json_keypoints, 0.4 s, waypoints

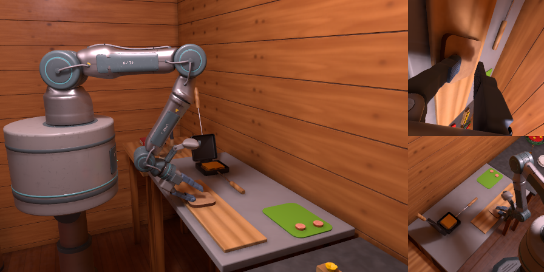R 470 -13 63, 80 9 -59, 58 7 81, 31. Base. Camera 250 -1153 568, 20 95 -24, 98 -21 0
{"arm": {"points": [373.9, -24.6, 134.0, 455.3, -15.1, 42.7, 485.2, -11.6, 84.1]}, "base": [0.0, 0.0, 0.000]}

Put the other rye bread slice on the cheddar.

{"arm": {"points": [347.3, -35.3, 134.6, 427.2, -19.9, 42.7, 457.3, -14.1, 84.4]}, "base": [0.0, 0.1, 0.000]}
